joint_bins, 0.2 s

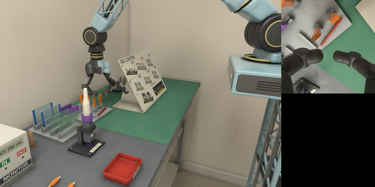R joints -16 47 -10 99 11 37 142, 737 99 108, -2 -2 -100, -78 -62 3, 17, tips 0 -21 158, 30 125 157, 0 19 160, -30 124 157. Torso joints 648. Base. Camera 245 932 468, 30 -89 -34, -94 -33 3

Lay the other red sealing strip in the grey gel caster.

128 133 128 127 129 127 129 27 128 128 128 128 128 128 128 128 128 128 128 128 128 128 128 128
